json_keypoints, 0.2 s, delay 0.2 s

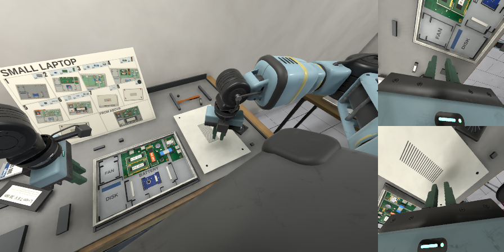R 378 -285 74, 0 0 -100, -70 -71 0, 16. L 468 151 95, 0 0 -100, -100 0 0, 21. Base. Head -32 50. Camera 191 -41 474, 55 -34 -77, -53 -85 0
{"right": {"points": [377.9, -284.9, 193.8, 390.7, -272.2, 73.8, 365.3, -298.1, 73.8]}, "left": {"points": [467.7, 150.9, 215.2, 447.3, 151.2, 95.1, 488.8, 151.2, 95.2]}, "base": [0.0, 0.0, 0.000], "head": [-0.557, 0.872]}

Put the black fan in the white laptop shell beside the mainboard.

{"right": {"points": [387.0, -373.5, 195.5, 427.1, -355.8, 75.5, 347.0, -391.7, 75.6]}, "left": {"points": [528.7, 216.6, 213.0, 478.8, 218.8, 92.9, 579.0, 214.8, 93.1]}}
